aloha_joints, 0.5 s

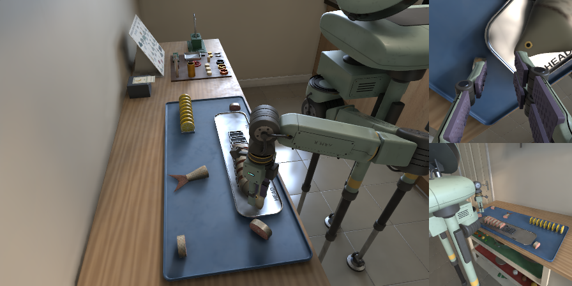R joints -102 104 73 114 70 99 27, 537 277 103, 0 -1 -100, -69 -72 1, 34. Torso joints 563. Base. Camera 708 758 700, -9 -77 -63, -99 14 -2
[-1.775, 1.810, 1.271, 1.994, 1.216, 1.731, 0.478, 0.28, 0.563, 0.000, 0.000, 0.000]

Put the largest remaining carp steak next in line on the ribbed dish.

[-1.785, 1.813, 1.308, 1.883, 1.257, 1.730, 0.736, 0.28, 0.563, 0.000, 0.000, 0.000]
